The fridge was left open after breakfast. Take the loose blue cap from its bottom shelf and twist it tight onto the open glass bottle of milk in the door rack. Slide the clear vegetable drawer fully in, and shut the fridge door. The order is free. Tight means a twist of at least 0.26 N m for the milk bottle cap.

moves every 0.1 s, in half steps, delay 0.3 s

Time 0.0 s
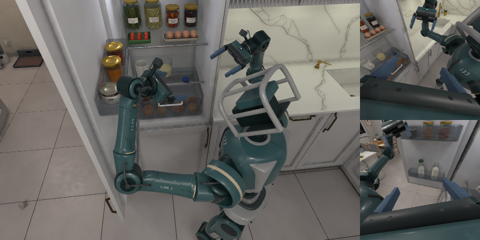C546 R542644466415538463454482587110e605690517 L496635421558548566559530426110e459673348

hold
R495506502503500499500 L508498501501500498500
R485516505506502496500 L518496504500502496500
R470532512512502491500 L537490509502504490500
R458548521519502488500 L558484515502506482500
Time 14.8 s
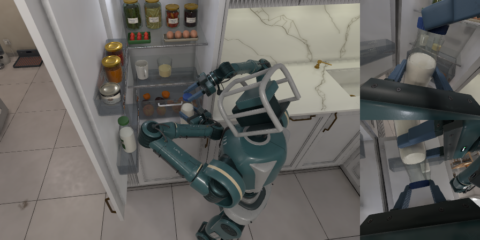C546 R509680457418549471533499405050e611679516 L509703460443517580581500558064e474670392

R501500498501500496500
R501502498503500492500
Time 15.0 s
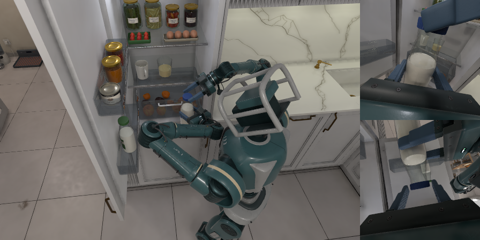C546 R509681457418550471533499405061e611679516 L509703460443517580581500558064e473670392

R499504497506500483500
R498506499510500474500
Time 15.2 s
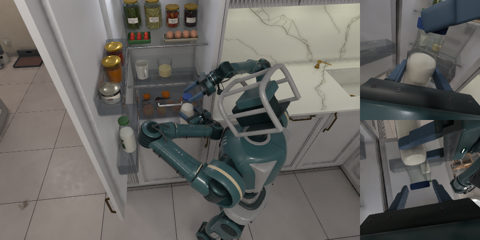C546 R509681457419551472533499405061e610678515 L509703460443517580581500558064e473670392

R501506498510500467500
R501506498511500466500e454456485
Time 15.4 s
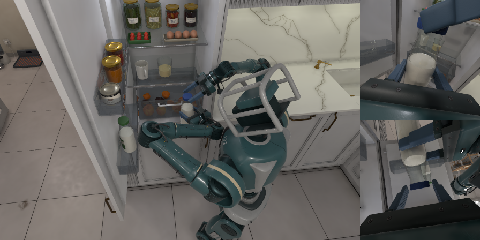C546 R509681457422556473532499405061e608677515 L509703460443517580581500558064e473670392

R501504498511500466500
R501504498511500464500 L501496498
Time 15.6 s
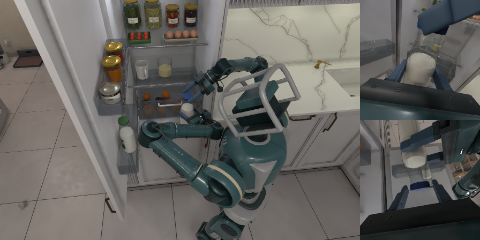C546 R509682457431569476532499405061e603673514 L509703460443517580581500558064e473670392

R501506498511500464500
R503504499512500466500
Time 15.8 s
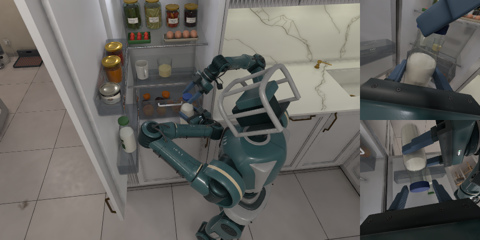C546 R509682457438576478532499405061e598668513 L509703460443517580581500558064e473670392

R503502499512500466500
R503504497511502466500
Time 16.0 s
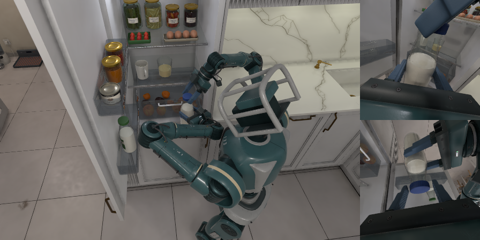C546 R509683457450584482532499405061e592664510 L509702460443517580581500558064e473670392

R503504497511502466500
R503502499512500466500
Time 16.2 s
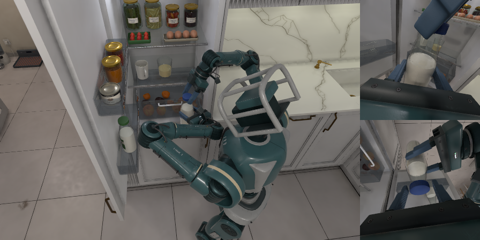C546 R509683457461591486532499405061e587661508 L509702460443517580581500558064e473670392

R502500501512500466500
R502502501512500466500
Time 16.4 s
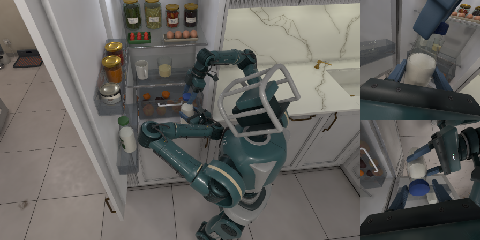C546 R509684457473596490531499405061e581658504 L509702460443517580581500558064e473670392

R503502499510500474500e464480470
R503500499506502483500
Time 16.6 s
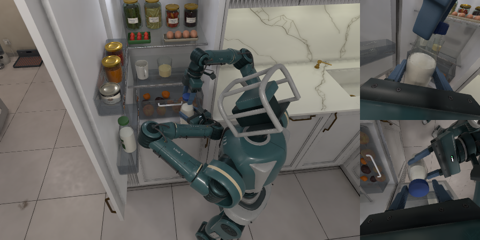C546 R510684457485599495531499405061e576655501 L509702460443517580581500558064e473670392

R503498499503502491500
R500500500
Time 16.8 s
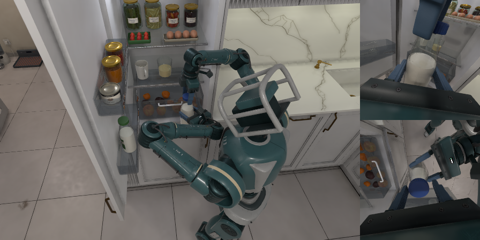C546 R510684457496600499531500405061e572653497 L509702460443517580581500558064e473670392

hold
hold
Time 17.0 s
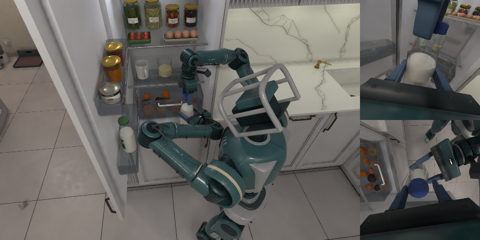C546 R510684457500600500530500405061e570652496 L509702460443517580581500558064e473670392

R502500501499500502494
hold
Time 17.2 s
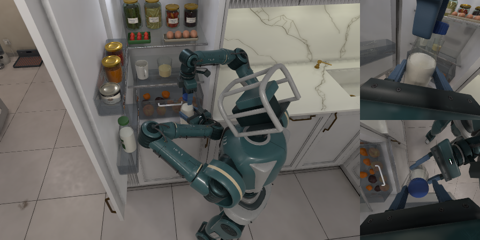C546 R510684457500600500530500405061e570652496 L509703460443517580581500558064e473670392

R500500500500500500494
R501500498500500500494
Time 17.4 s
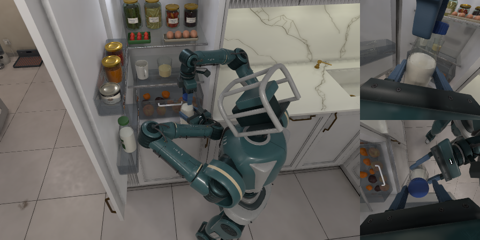C546 R510684457500600500530500405061e570653496 L509703460443517580581500558064e473670392

R501500498
R501500498500500500494
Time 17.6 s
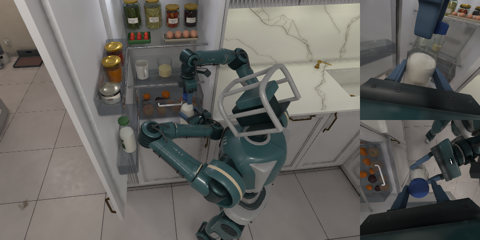C546 R510684457500600500530500405055e570653496 L509703460443517580581500558064e473670392

hold
R500500500500500500494
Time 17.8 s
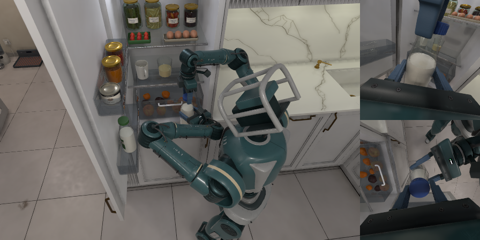C546 R510684457500600500530500405049e571653496 L509702460443517580581500558064e473670392

R500500500500510500500
R500500500500532500494
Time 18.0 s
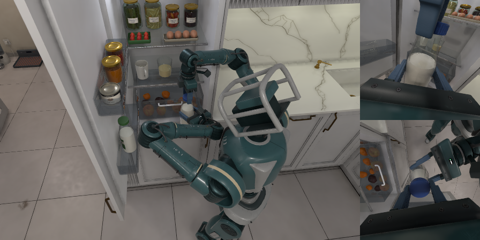C546 R510684457500600500530500405047e570653496 L509703460443517580581500558064e473670392

R501500498500558500500
R501500498499584497500e512478490
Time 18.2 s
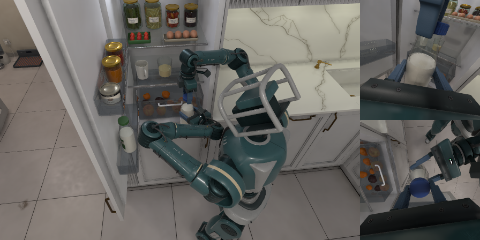C546 R510684457500600500527500404047e571652496 L509703460443517580581500558064e473670392

R501500498499598497500
R501500498498604499500
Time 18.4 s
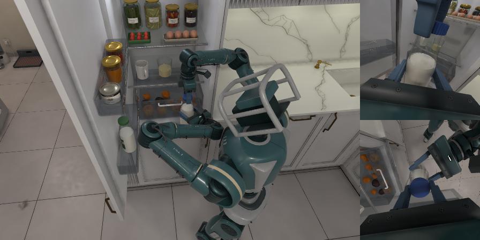C546 R510684457499600500507500400047e571651496 L509703460443517580581499558064e473670392

R501500498498604499500e516474487
R501500498498604499500
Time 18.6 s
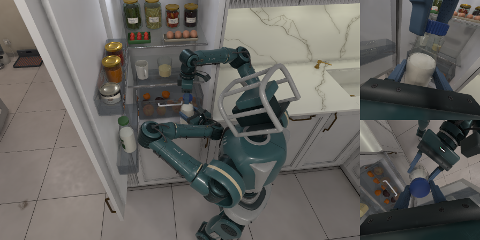C546 R510684457500600500471500404047e573649494 L509703460443518580581499558064e473670392

R499500497498604499500
R499500497499604497500e513472481
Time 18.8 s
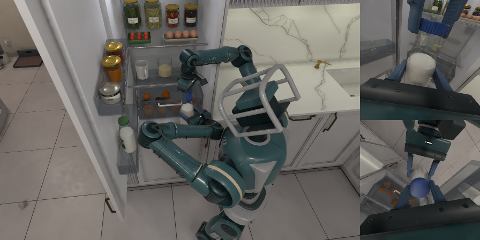C546 R510684457500600500437500423047e575646493 L509703460443517580581499558064e473670391

R499500497499604497500 L502498501499500504500
R501500498499604497500
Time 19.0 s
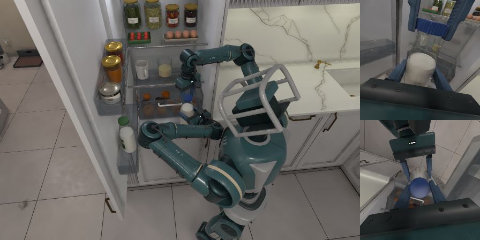C546 R510684457499600500412500452047e576644492 L508702460443518580581499559064e473670391

R501500498499604497500e511474476
R499498497497604497500
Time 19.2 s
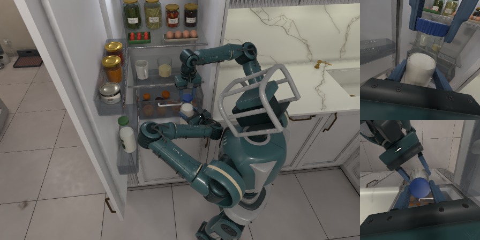C546 R510684457499600500401499489047e578640489 L508702460443518580581498559064e473670391

R500498496497604497500
R500498496497604497500e507472469
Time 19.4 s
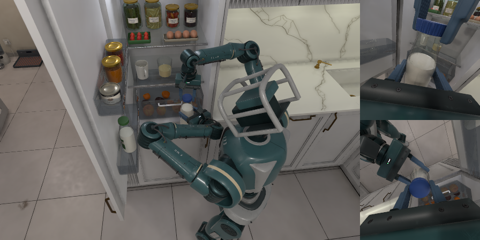C546 R510685457499600500404499528047e580638487 L508703460442518580581498559063e473670391

R500498496497604497500
R498498495497604497500
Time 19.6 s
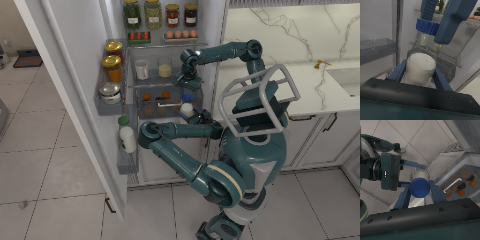C546 R510685457499600501422499562047e581635485 L508703460442518580581498559063e473670391

R498498495496602499500
R498498495496604499500e504488482
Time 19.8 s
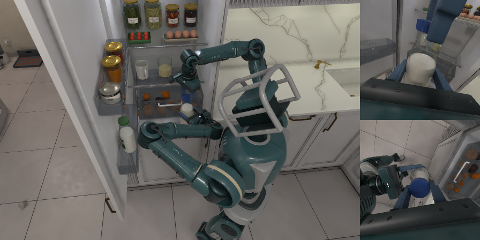C546 R510685458500600501452499587047e582632481 L508703460442518580581499559063e473670391

R498500495496604499500e500498496
R498500495497604501500e499502504
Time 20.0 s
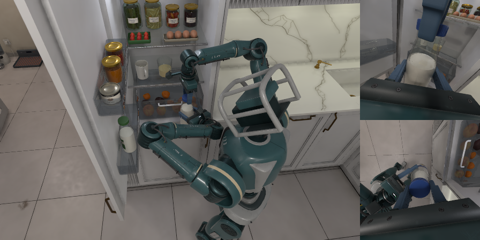C546 R510685458500600501488499599047e583629478 L508703460442518579581499559063e473670391

R497500497497602501500e499502504
R498498495496604500500e501500498
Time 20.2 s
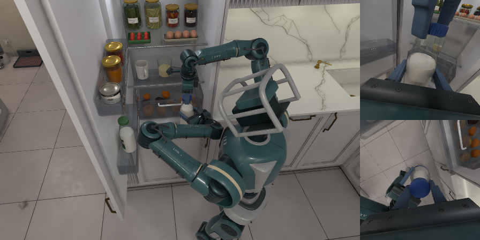C546 R510685457501600501527499596047e583629477 L508702460442518579581499559063e473670391

R498498495496604500500e501500498
R497498497497604501500e500500500
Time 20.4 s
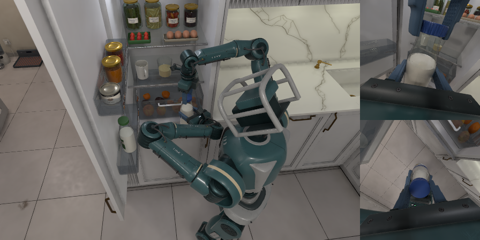C546 R510685457501600501561499579047e583629477 L508703460442518579581500559063e473670391

R497500497497596501500e500500500
R497500497497584501500e499500502
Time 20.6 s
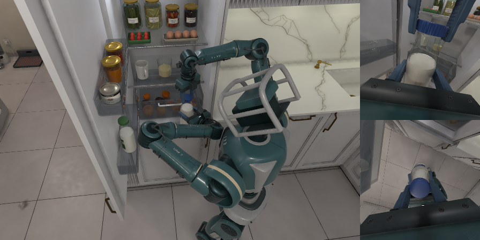C546 R510685457501600501586499550047e583629477 L508702460442518580581500559063e473670391

R497498497497568501500e499502504
R497498497498550499500
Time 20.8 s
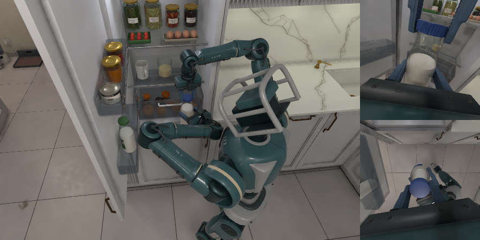C546 R510685457501600501598499518047e583629477 L508702460443518580582499558063e473670391

R497500497500532500500
R497498497499522502500e499500502 L503498499
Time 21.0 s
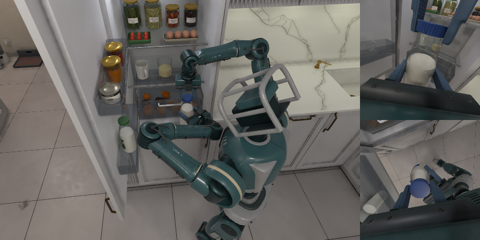C546 R510685457500600500600500492047e583629477 L508702460443517580582499558063e473670391

R497498497499514502500
R498498499499508502500
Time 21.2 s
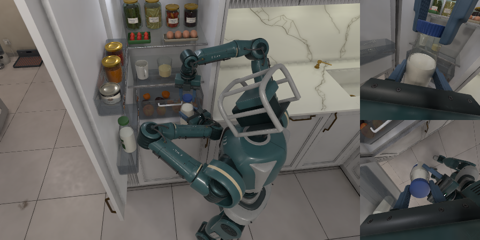C546 R510685457501600500598499480047e583628476 L508703460444518581582499557063e473670391

hold
hold
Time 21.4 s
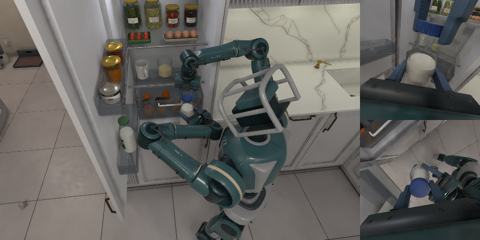C546 R510685457501600500597499477047e583629477 L509702460444518581582499557063e473670391

R496498499499504502521
hold
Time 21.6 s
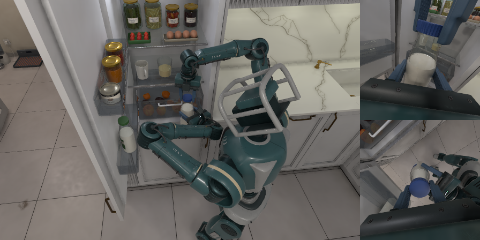C546 R510685457501600500597499477047e583629477 L509702460444518581582499557063e473670391

hold
hold
